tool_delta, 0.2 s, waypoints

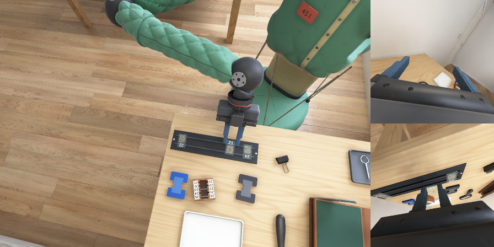R 106 633 173, -9 80 -59, 97 -5 -22, 26. L 345 428 -172, -90 7 -42, -43 -18 88, 110. Camera 675, -6 94 34, 100 6 0

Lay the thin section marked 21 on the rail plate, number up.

R506500505503504495494 L500500500500500500500
